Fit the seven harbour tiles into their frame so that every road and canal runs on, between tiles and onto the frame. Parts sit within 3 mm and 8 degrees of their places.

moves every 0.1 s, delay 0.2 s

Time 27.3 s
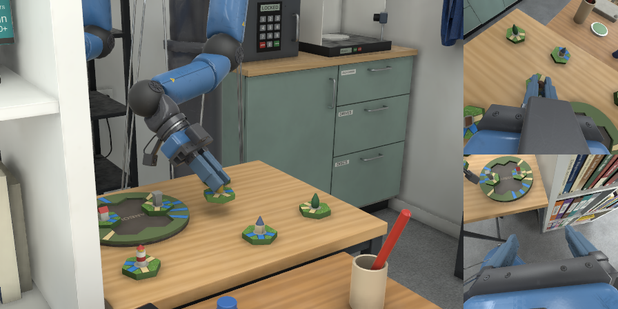C519 R395591561521578441413488452094e404561671 L496608519563565458445500417014e496560614

L492500493500519500500
L492500493500519500500
L492500493500519500500
L492500494500519500500
L492499494500519500500
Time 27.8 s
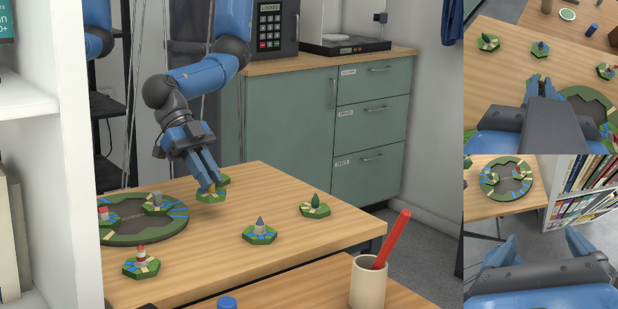C519 R395591561521578441413488452094e404561671 L491607515542565437417500445014e500561622

L492500494500518500500
L491500495499518500500
L491499495499519500500
L491500495500519500500
L491500495500518500500
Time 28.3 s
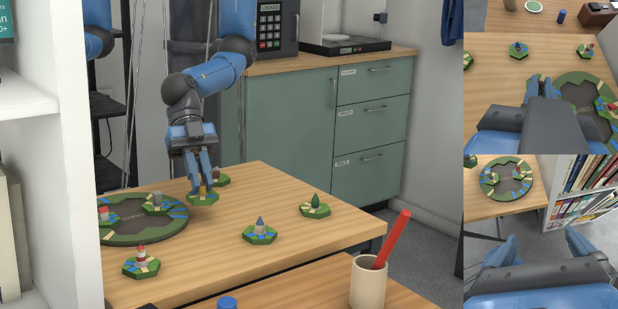C519 R395591561521578441413488452094e404561671 L486607511517565426402500478014e504561629

L491499496500518500500
L491500496500519500500
L491500496500519500500
L491500497500519500500
L491500497500519500500
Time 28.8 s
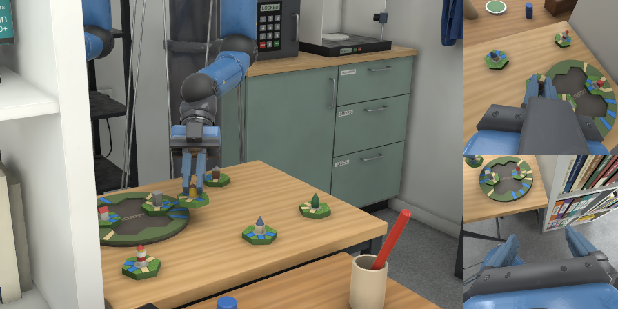C519 R395591561521578441413488452094e404561672 L481608509493565424401500510014e504561631

L491500497500519500500
L491499497500519500500
L491499497500519500500
L491500497500519500500
L491500498500519500500
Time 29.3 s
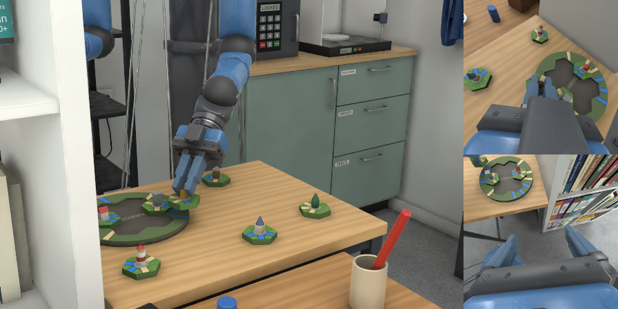C519 R395591561521578441413488452094e404561672 L476607507464565433412500548014e503561627

L491499498500519500500
L491499499500519500500
L492500499500519499500
L493500498500519499500
L493500499500519500500
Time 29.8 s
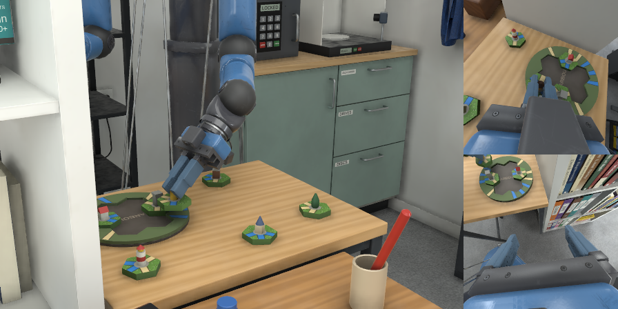C519 R395591561521578441413488452094e404561672 L471607506442565451435501576014e504560616

L493500499500519500500
L493499499500519500500
L493499499500518500500
L493500499500518500500
L494500500500519500500
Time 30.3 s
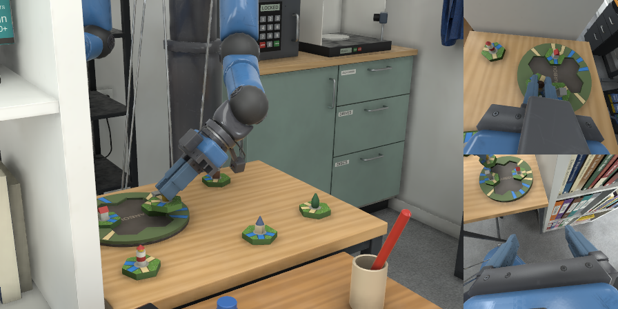C519 R395591561521578441413488452094e404561672 L468607506429565472464501593014e505557601

L494499500501519500500
L494500499501518499500
L495501500500518499500
L496501501500518500500
L497502500500516500500
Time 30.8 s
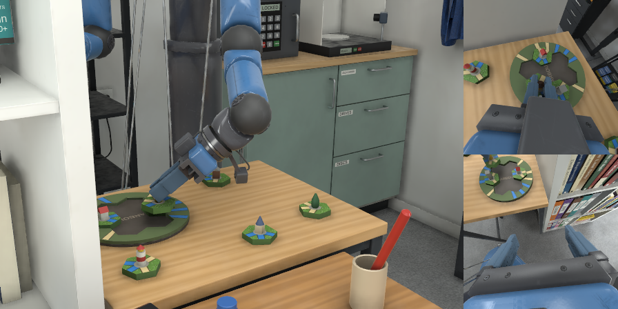C519 R395591561521578441413488452094e404561672 L464608505424565502502500600014e505549583

L498504500500512500500
L499503501500506500500
L500502501
hold
hold
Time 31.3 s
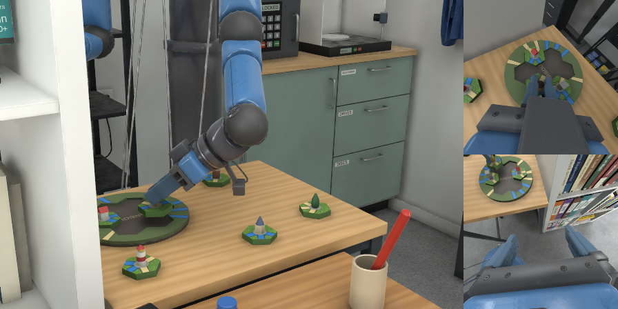C519 R395591561521578441413488452094e404561672 L463609505425564513517500599014e505542572

hold
hold
L500501500
L500503500
L500505500
L500505500
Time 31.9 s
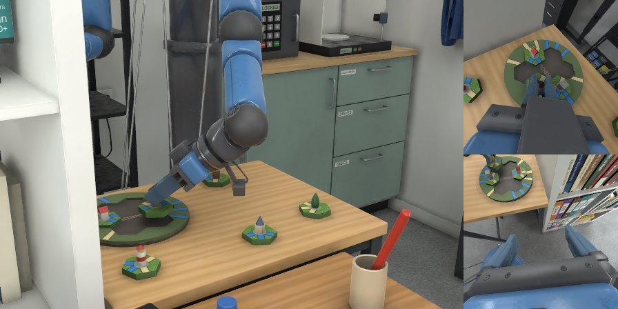C519 R395591561521578441413488452094e404561672 L463610505425564513517500599014e505542572

L500505500
L500504500
L500504500
L500504501
L500503501
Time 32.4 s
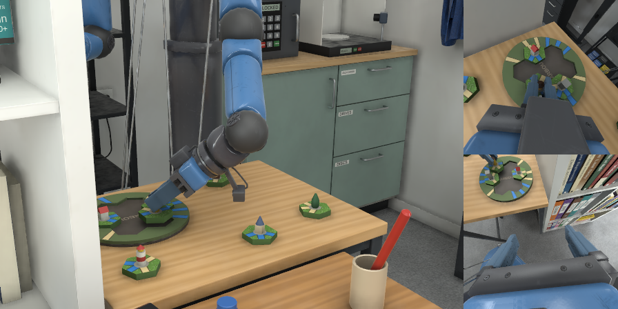C519 R395591561521578441413488452094e404561671 L463613505425564513517500599014e505540570

L500503501
L501504500
L501503500
L501502500
hold
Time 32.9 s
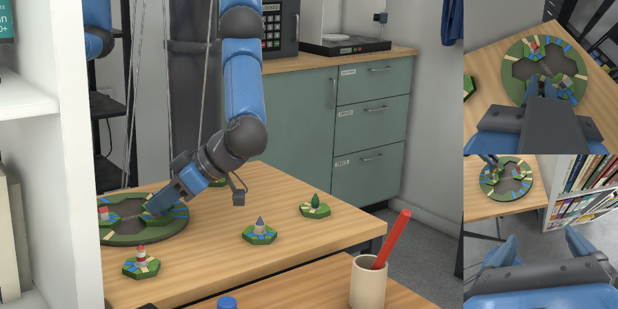C519 R395591561521578441413488452094e404561672 L463615506425564513517500599014e505539568

hold
L500500500500500500524
hold
hold
hold
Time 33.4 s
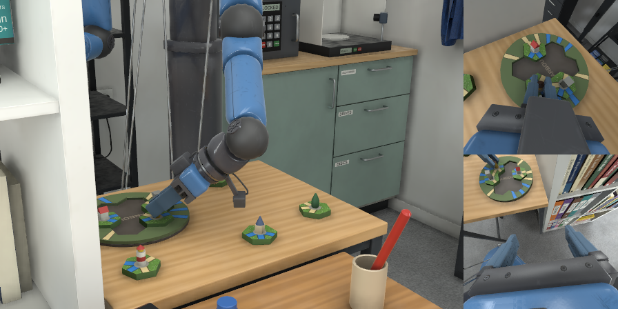C519 R395591561521578441413488452094e404561672 L463616506425564513517500599025e505538568

hold
hold
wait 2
L500495500
L500490500
L500486500
